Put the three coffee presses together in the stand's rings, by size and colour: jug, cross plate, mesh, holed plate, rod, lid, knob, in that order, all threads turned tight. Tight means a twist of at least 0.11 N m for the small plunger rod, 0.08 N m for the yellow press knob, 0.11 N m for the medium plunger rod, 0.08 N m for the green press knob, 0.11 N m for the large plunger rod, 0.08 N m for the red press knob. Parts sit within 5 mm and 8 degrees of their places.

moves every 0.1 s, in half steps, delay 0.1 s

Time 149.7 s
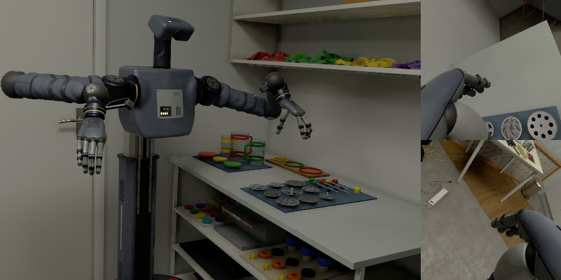C511 R427583558500600500520500402096t515488623i521606624m504606625r487607622l472604602e342532611 L583570673500600500422500562096t515512623i521394624m504394625r487393622l472396602e573558756

B500500579
R500500500 B500500577
B500500575
B500500572
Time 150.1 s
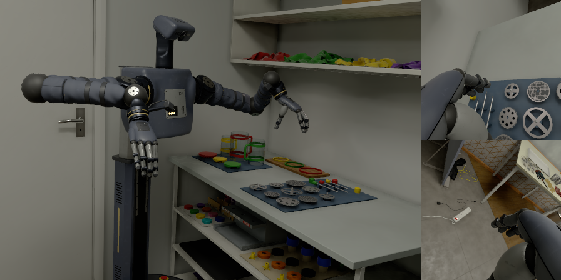C511 R463583558500600500543500410096t515488623i521606624m504606625r487607622l472604602e368532589 L587570707500600500409500542096t515512623i521394624m504394625r487393622l472396602e557558786

B500500567
B500500563
R498500500 B500500559
B500500555
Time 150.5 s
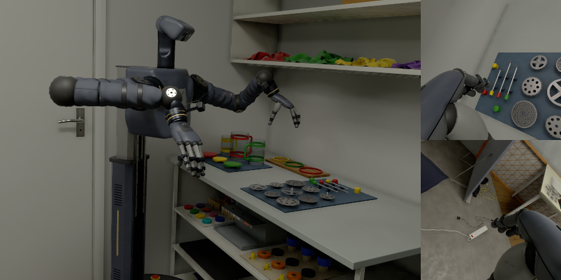C511 R493583565500600500560500420096t515488623i521606624m504606625r487607622l472604602e394532576 L584570736500600500403500523096t515512623i521394624m504394625r487393622l472396602e538558808

B500500550
L500500498 B500500544
B500500539
R498500499 B500500533
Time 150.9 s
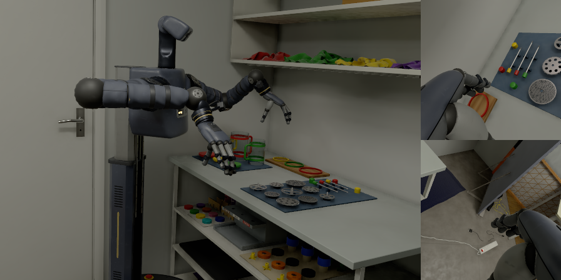C511 R512583574500600500571500430096t515488623i521606624m504606625r487607622l472604602e414532570 L578570756500600500400500508096t515512623i521394624m504394625r487393622l472396602e521558821

B500500528
B500500521
B500500515
R498500499 L501500498 B500500509
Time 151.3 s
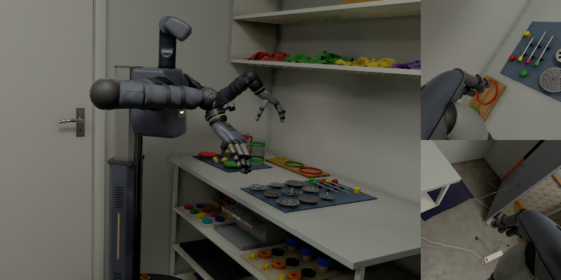C511 R522583580500600500577500436096t515488623i521606624m504606625r487607622l472604602e426532568 L573570766500600500400500500096t515512623i521394624m504394625r487393622l472396602e511558827

hold
hold
hold
Lt500501499i500498499
Lt500508497i500491496m500495498r500498499
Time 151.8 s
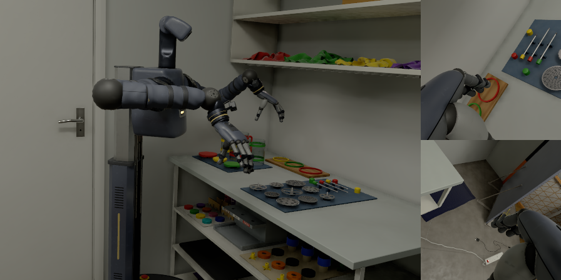C511 R523583581500600500577500437096t515488623i521606624m504606625r487607622l472604602e428532568 L573570767500600500400500499096t515512623i521394624m504394625r487393622l472396602e509558828

Lt499515492i500484491m500490494r500492495l499495497
Lt501520487i500478485m500481487r500485490l499489492
Lt501517486m500481486r500483488l498482484
Lt500510490i500489489l499486487
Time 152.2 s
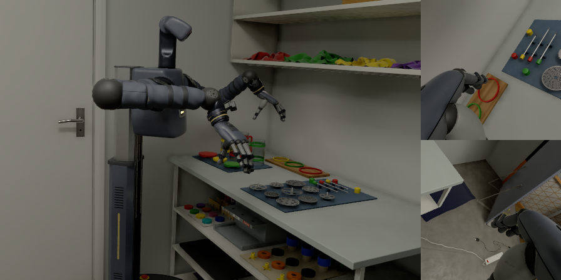C511 R523583581500600500577500436096t515488623i521606624m504606625r487607622l472604602e428532568 L573570767500600500400500499096t515526616i521381618m504384619r487386617l471391599e509558828

Li500495494m500493494r500492494
Lr500494495l499496495
Li500501501m500501501r500498498l500499499
L495502512500492500500t500493507i500510509m500510509r500511508l502509509
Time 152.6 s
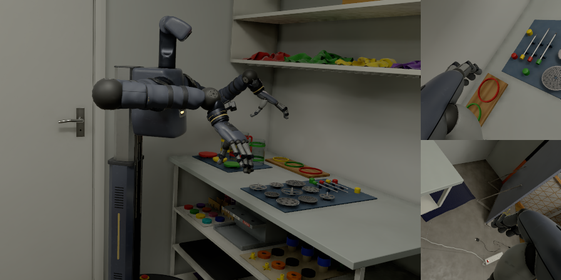C511 R523583580500600500577500436096t515488623i521606624m504606625r487607622l472604602e428532568 L573570767500600500400500499096t515536606i521371607m504370608r487372607l470377586e509558828

L490506527500480500500t500489510i500512510m500512510l502511511
R500500502 L482510545500466500500t500489509i500514510m500513510r500511509l502511510
L476514561500454500500t500491505i500515509m500514508r500511507l500511509
L472516574500446500500t500494503i500513508m500513507r500511507l500510507
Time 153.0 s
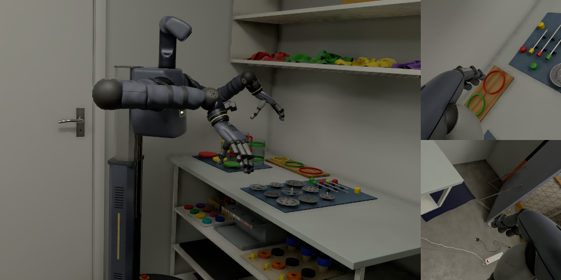C511 R523583581500600500577500436096t515488623i521606624m504606625r487607622l472604602e428532568 L571571773500600500401500485096t515527615i521382617m504381618r487382615l472387596e505556831

L472520581500440500500t500496502i500511505m500512504r500512505l500504503
L470520583500438500500t500496502i500506502m500505502r500504502l500504502
L468520582500438500500t500494503i500503501m500503501r500504501
L468518582500438500500t500492504
